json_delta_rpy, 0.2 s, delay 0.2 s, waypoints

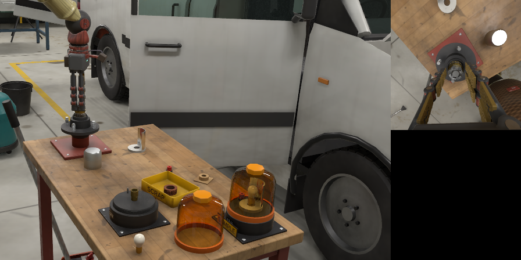R 491 245 172, 1 0 -100, -29 -96 0, 45. Camera 378 -1473 723, 28 89 -35, 96 -27 7

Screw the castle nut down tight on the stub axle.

{"arm": {"position": {"x": -0.5, "y": -0.4, "z": 0.3}, "rotation": {"roll": -0.2, "pitch": 0.2, "yaw": 14.0}, "grip": 0.15}}
